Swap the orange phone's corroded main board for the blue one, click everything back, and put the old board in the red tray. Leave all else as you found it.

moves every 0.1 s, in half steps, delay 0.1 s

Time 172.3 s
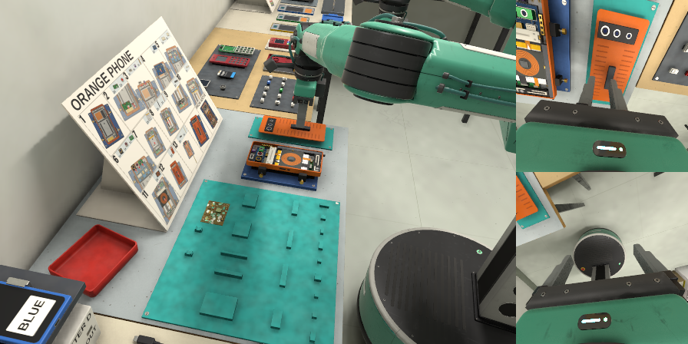C540 R586613511501600500535500594110e625572594 L533638473500600499519501598026e545555384

L503514509
L502504500
hold
hold
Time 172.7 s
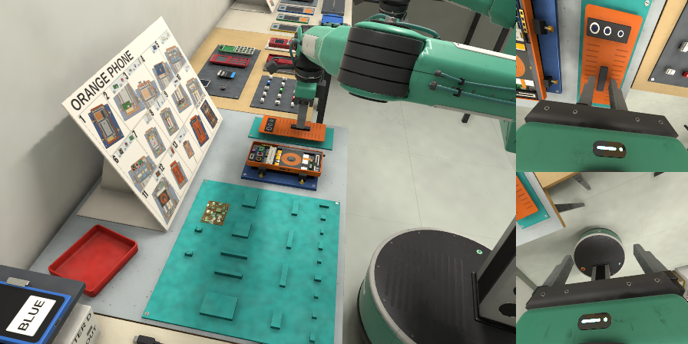C540 R586613511501600500535500594110e625572594 L533641475500600499519501598026e545556387

hold
hold
hold
L500498498
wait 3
L502510498
L502522498
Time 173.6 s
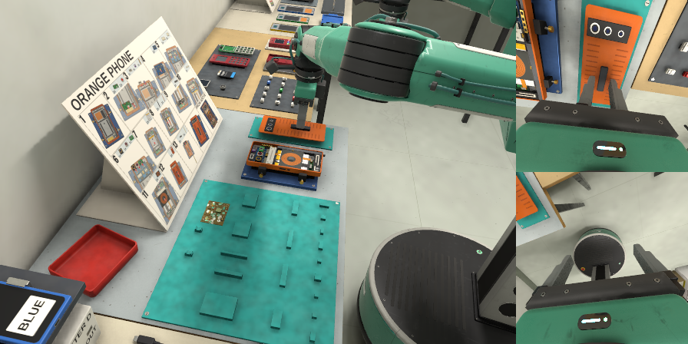C540 R586613511501600500535500594110e625572594 L533641475500600500519500598026e545556387

L502518500
L502506500
L502500500502500500500
hold
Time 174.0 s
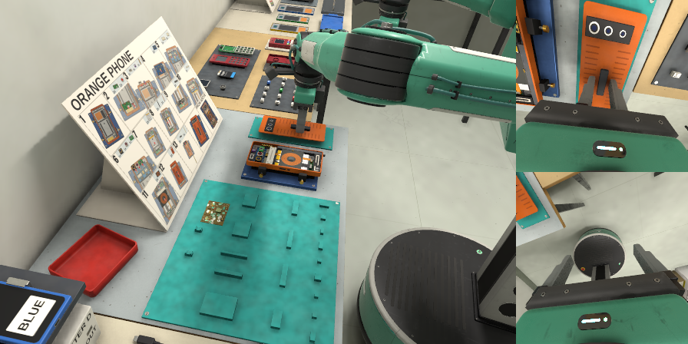C540 R586613511501600500535500594110e625572594 L534645475500600500519500598026e544558388

hold
L502498498500500500474
hold
hold
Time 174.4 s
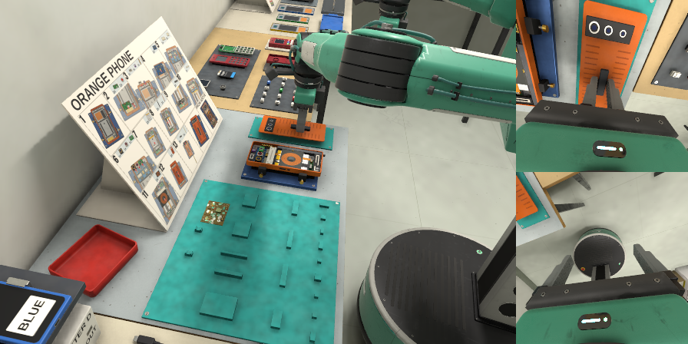C540 R586613511501600500535500594110e625572594 L534645475500600500519500598013e544558387

hold
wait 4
L502488500
L501476496
L499464484
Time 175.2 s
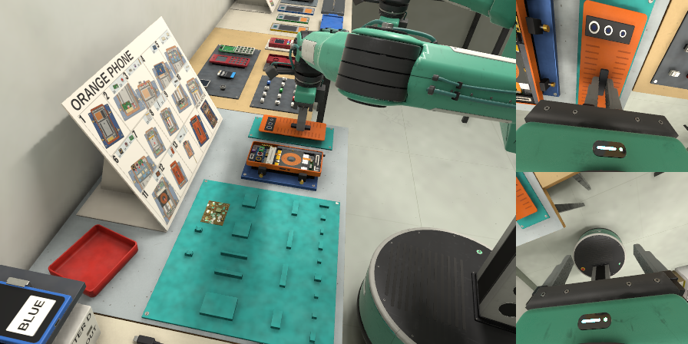C540 R586613511501600500535500594110e625572594 L533643475500600500519500598013e544557387

L496458467
L491472439e512482447
L487490416
L482496405
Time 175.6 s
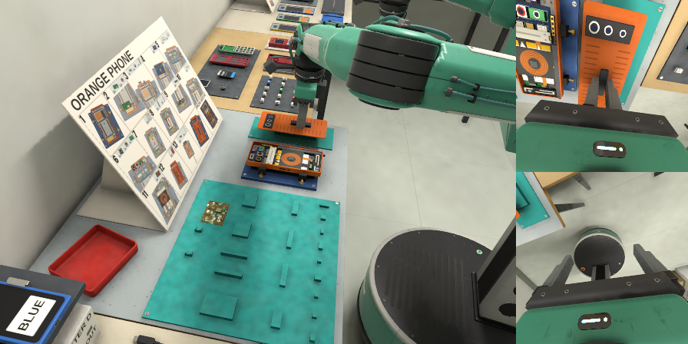C540 R586613512501600500535500594110e625572594 L532637465500600500519500598013e546554379

L482498407
L485498412
L486500418e523506437
L491504439e518502456
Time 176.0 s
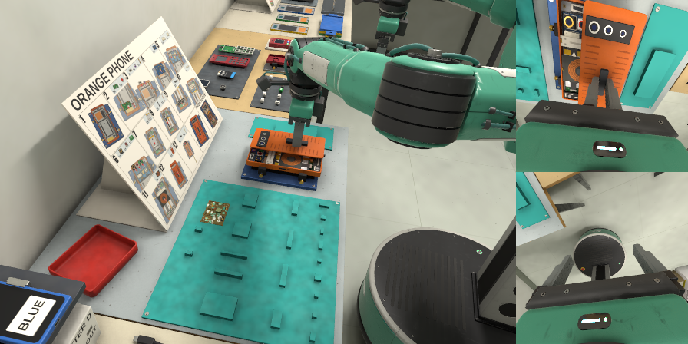C540 R586613511501600500535500594110e625572594 L527637443500600501519499598013e553556357

L496506465
L499504484
hold
hold
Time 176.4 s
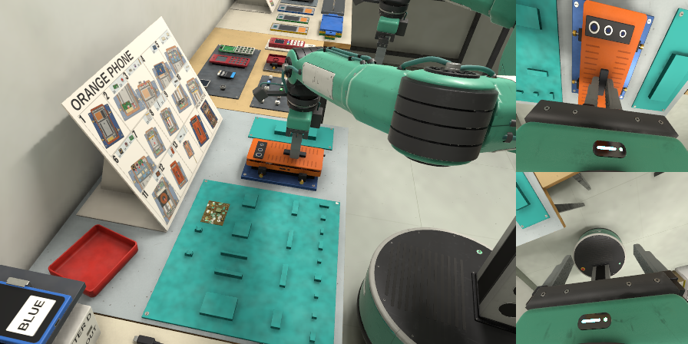C540 R586613511501600500535500594110e625572594 L527638438500600500519500598013e554556353

hold
hold
hold
L502496502
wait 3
L502500500
L502504500
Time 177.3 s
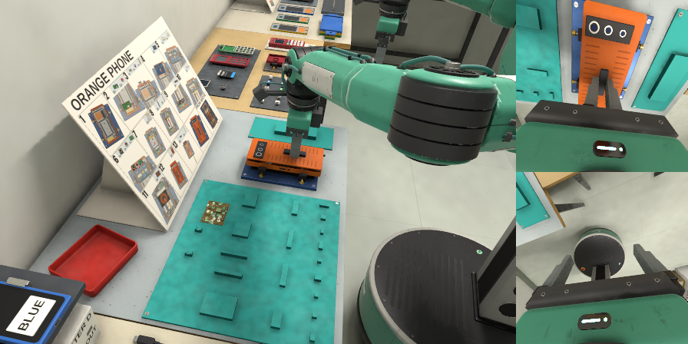C540 R586613511501600500535500594110e625572594 L526638438500600500519500598013e554556353

L502506500
L502506500
L502508500
L502512498
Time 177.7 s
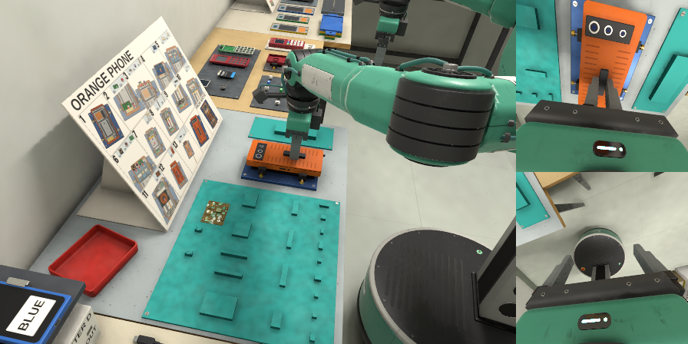C540 R586613511501600500535500594110e625572594 L526640438500600500518500598013e554557353

L502520498
L502524498
L502524498
hold
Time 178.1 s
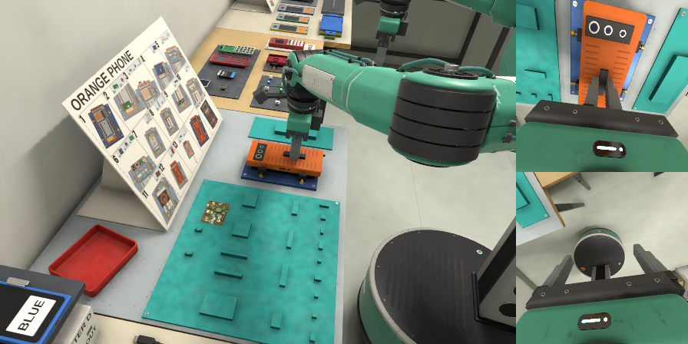C540 R586613511500600500535500594110e625572594 L527640438500600500518500598013e554557353

hold
L502510498
L502498498
L502494498
hold
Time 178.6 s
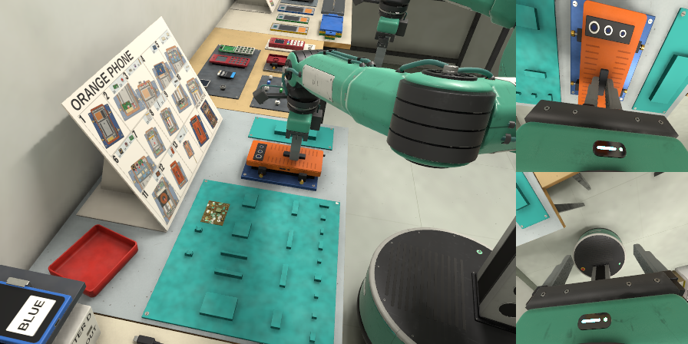C540 R586613511501600500535500594110e625572594 L527640438500600500518500598013e554557353

hold
L502494500
L502494500500500500511
hold
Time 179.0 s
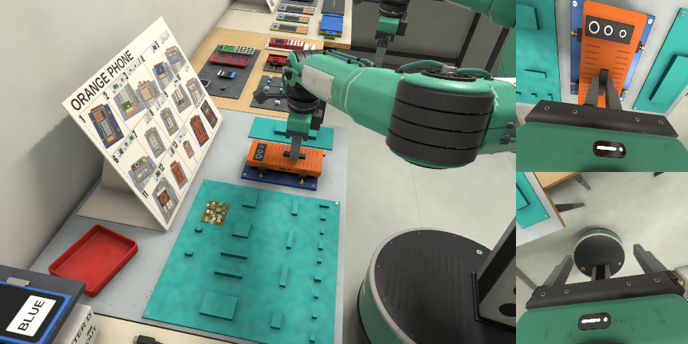C540 R586613511501600500535500594110e625572594 L527640438500600500518500598013e554557353

hold
hold
hold
hold
L502490500
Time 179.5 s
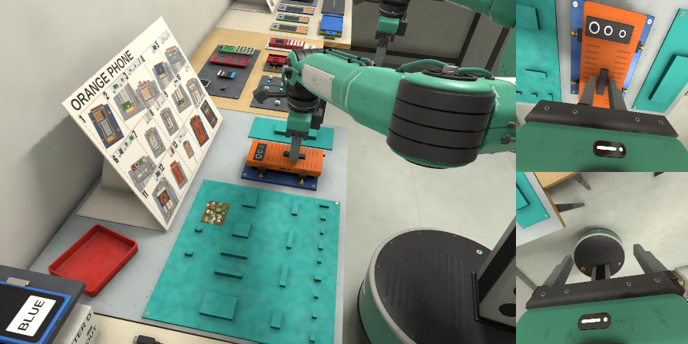C540 R586613511501600500535500594110e625572594 L526639438500600500518500598024e554557353

L500482498
L488472486502500511500
L473470471505500519500e520486469
L452480453504500521500e523494461
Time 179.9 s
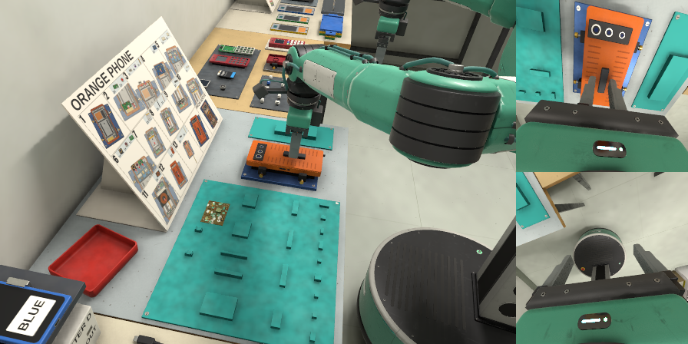C540 R586613511501600500535500594110e625572594 L525636437497600501519500598024e555556351

L434492437504500521495e527506454
L427498432504500521500
L427498432502500521500
L427498432502500521500
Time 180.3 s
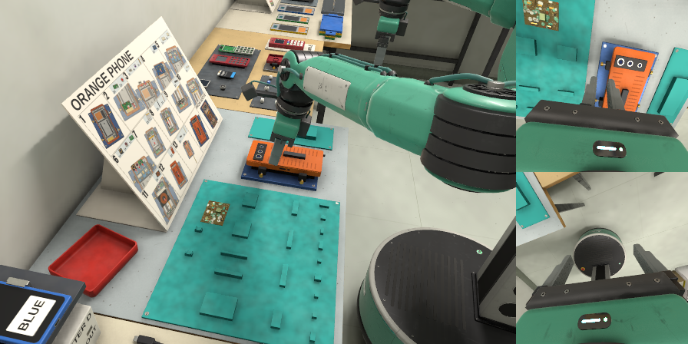C540 R586613511501600500535500594110e625572594 L512634424481598505519499598019e561556340

L427498432504500521500e522514467
L429496432504500523500e521510471
L430498435502500523500
L441516445502500521500
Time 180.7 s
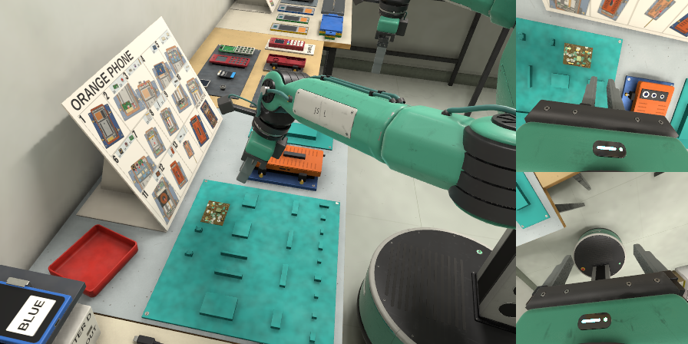C540 R586613511501600500535500594110e625572594 L495634409466594507519499598019e567560332

L455534457504498521500
L476538477503498517500
L493534493502500511500
L502520502501500506500
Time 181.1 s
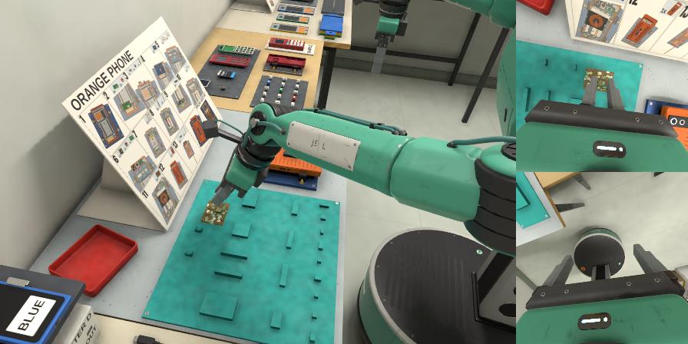C540 R586613511501600500535500594110e625572594 L484640399453588509518500598019e570565328

hold
hold
hold
L502504500
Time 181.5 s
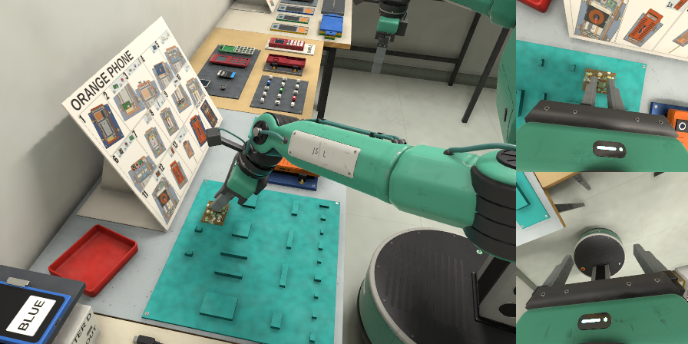C540 R586613511501600500535500594110e625572594 L484643399451587509518500598019e570566328

L502510500
L502514502
L502512502
L502508500
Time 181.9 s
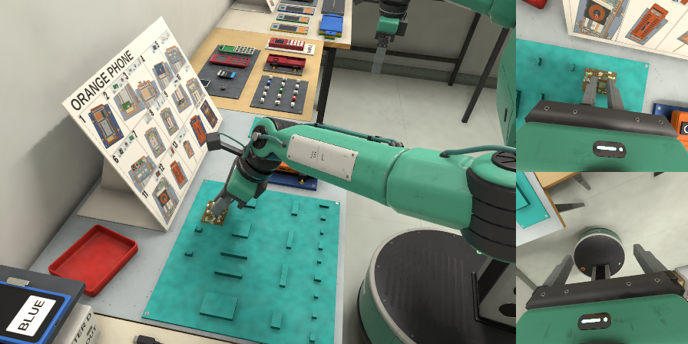C540 R586613511501600500535500594110e625572594 L484646399451587509518500598019e569567328

L502504500
hold
hold
L504498501500500500481
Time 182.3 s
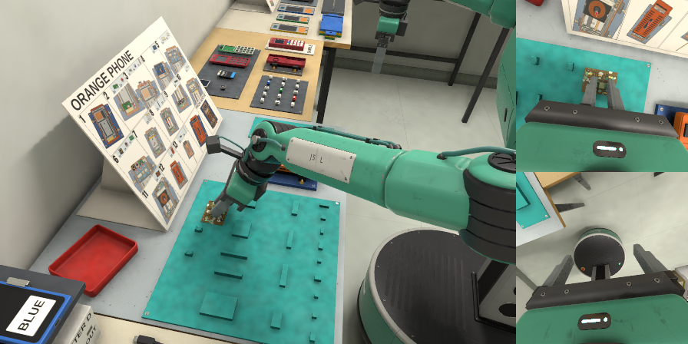C540 R586613511501600500535500594110e625572594 L484647399451587509518500598019e569567328

hold
hold
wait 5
L502486500e495490507
L502474500
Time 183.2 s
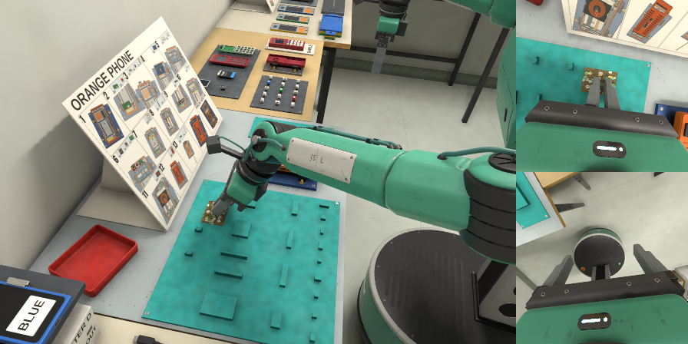C540 R586613511501600500535500594110e625572594 L484647399451587509518500598009e569566328

L502458502
L501446496
L495448473
L487458447500498500500
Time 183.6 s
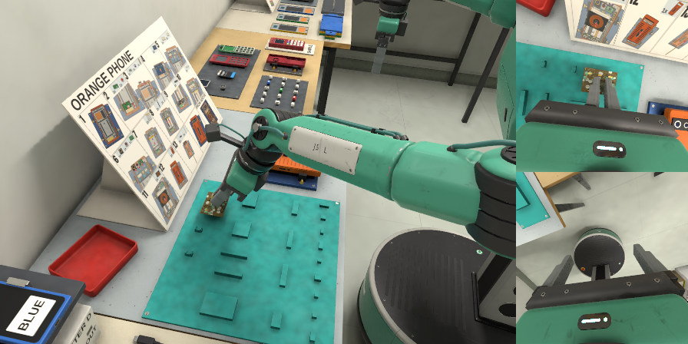C540 R586613511501600500535500594110e625572594 L484638398451587510519500598009e572564326

L481476425500496500500
L475490412500496502500e522504480
L467498411500496502500
L458496415498494500500
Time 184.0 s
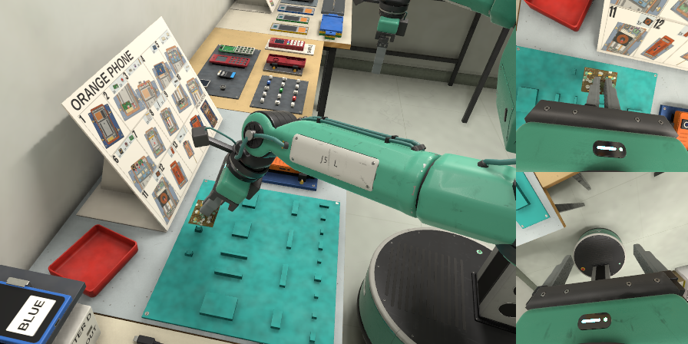C540 R586613511501600500535500594110e625572594 L480634384451587509517500599009e577565321

L442498427498494500500
L424498446500494502500
L414498468500494502500e448494550
L409496488500494502500e433496567
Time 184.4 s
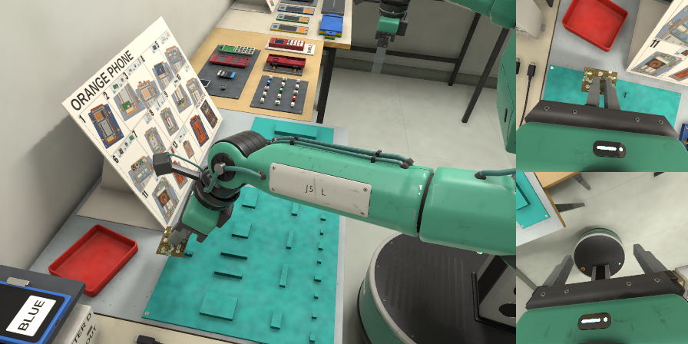C540 R586613511501600500535500594110e625572594 L464634367451587506512499599009e572566326

L407494499498494502500e427504580
L406498503e427512590
L410506504500496502500
L422514504500494502500
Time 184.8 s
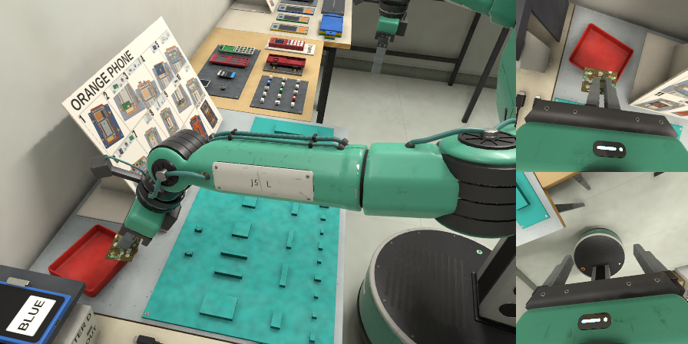C540 R586613511501600500535500594110e625572594 L446634365451587504509500600009e561566338

L456524506
L485528505
L500516502
hold
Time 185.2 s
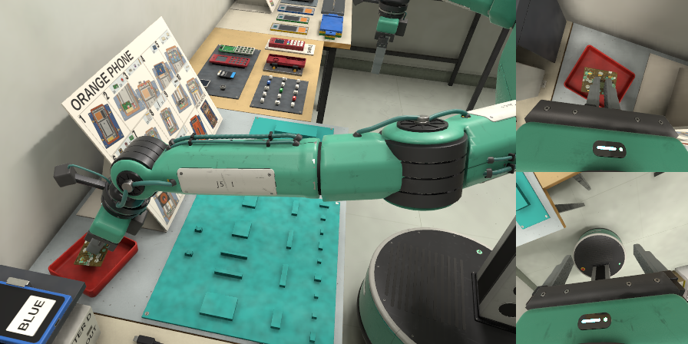C540 R586613511501600500535500594110e625572594 L434639366450587503506500600009e553573351

hold
hold
hold
hold
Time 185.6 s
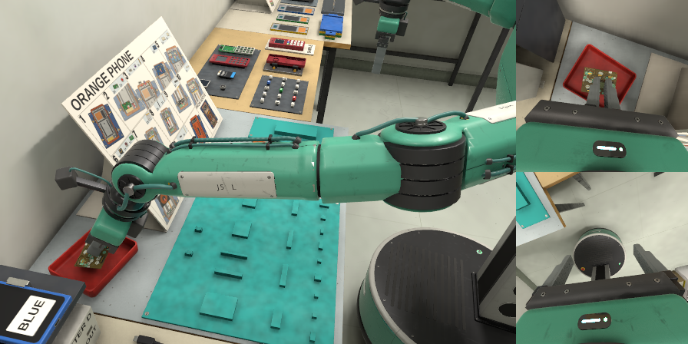C540 R586613511501600500535500594110e625572594 L434640366450587503506500600009e553573352

hold
L504496503
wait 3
L508496501
L510498502
L508506501
L506516501
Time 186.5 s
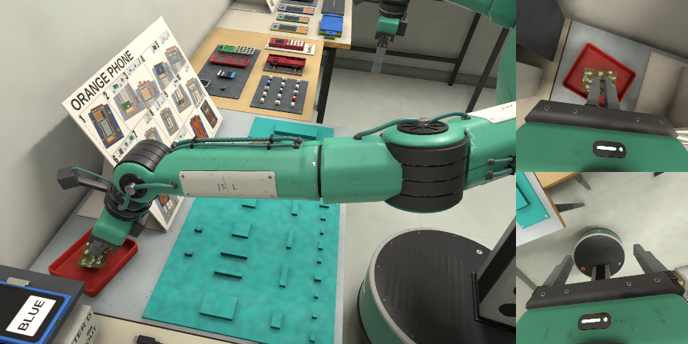C540 R586613511501600500535500594110e625572594 L435640366450587503507500600009e553573351

L504522501
L502522502
L504516503
L504508501
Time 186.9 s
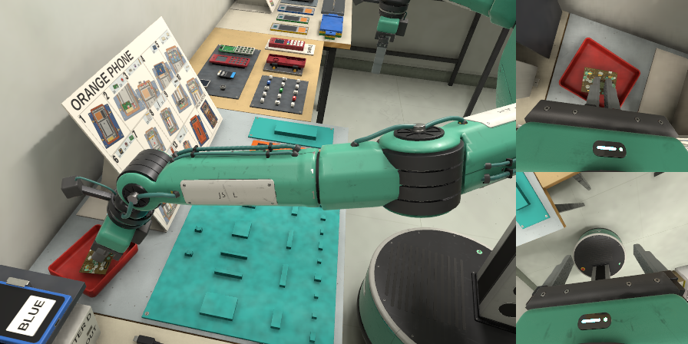C540 R586613511501600500535500594110e625572594 L435645366450587503507500600009e553576351

L504502501
hold
hold
hold
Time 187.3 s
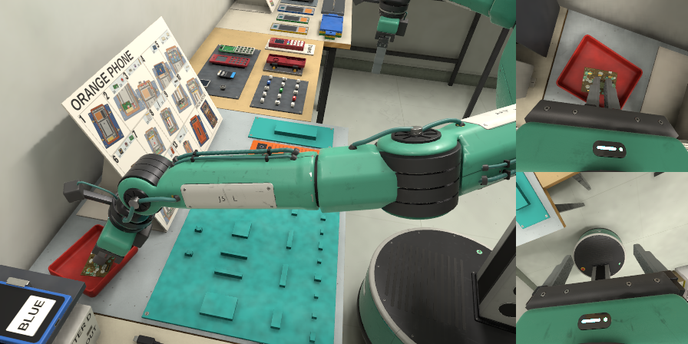C540 R586613511501600500535500594110e625572594 L435647366450587503507500600009e553576351

hold
L504496501500500500510
L504496501500500500508
hold
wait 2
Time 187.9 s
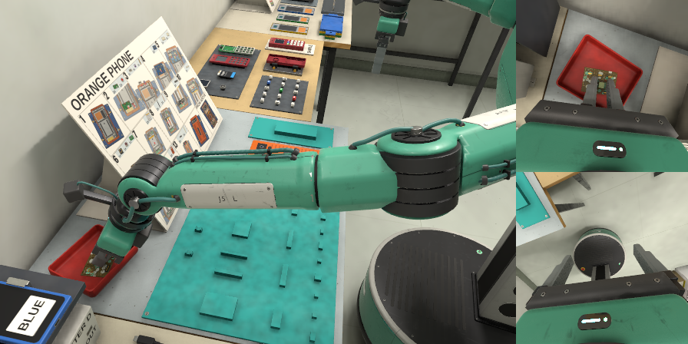C540 R586613511501600500535500594110e625572594 L435647366450587503507500600017e553576351

hold
L506480501
Re500502500 L510462500e503478494
L514450501e506472489
L518444499e509472483
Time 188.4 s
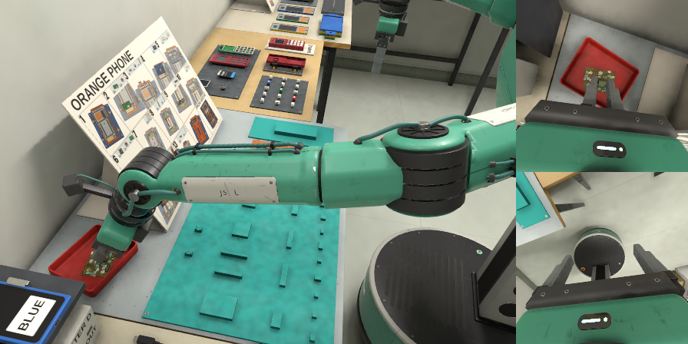C540 R586613511501600500535500594110e625572594 L436642366450587503506500600017e554574350

L526436501e517466475
L537426498
L543422498500502500500
L543422498500502500533
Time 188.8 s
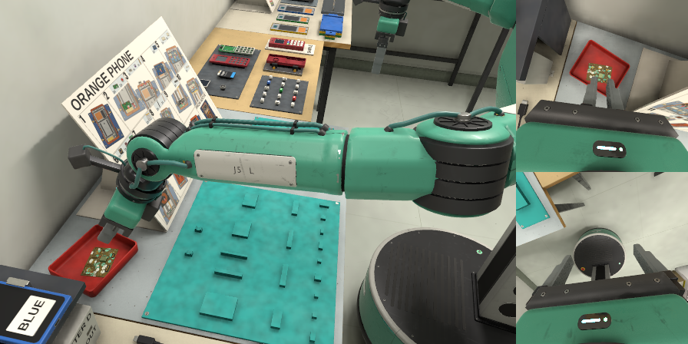C540 R586613511501600500535500594110e625572594 L444626366450586503507500600017e561564340

L536434500
L526452501
L514474501
hold
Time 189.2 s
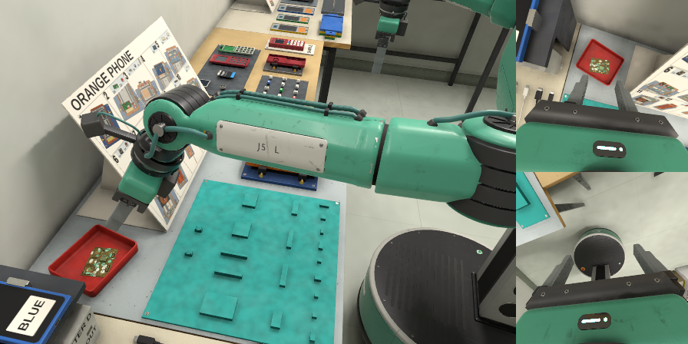C540 R586613511501600500535500594110e625572594 L449615365450586503507500600050e565560334

L504498501
hold
hold
hold
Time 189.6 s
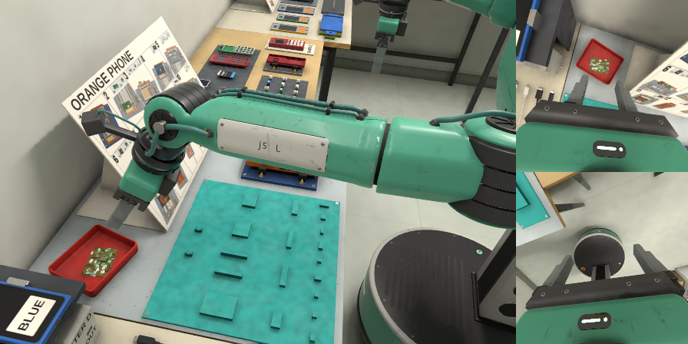C540 R586613511501600500535500594110e625572594 L449615365450587503507500600050e565560334

hold
hold
hold
hold
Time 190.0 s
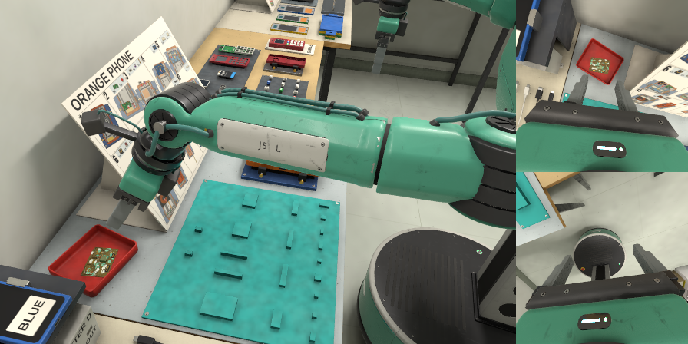C540 R586613511501600500535500594110e625572594 L449616365450587503507500600050e565560334

hold
hold
hold
hold
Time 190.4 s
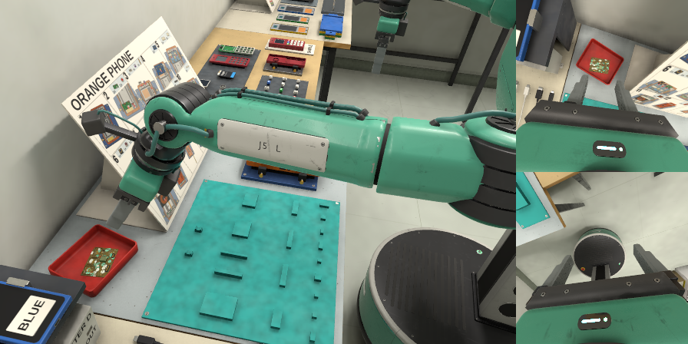C540 R586613511501600500535500594110e625572594 L449616365450587503507500600050e565560334

done
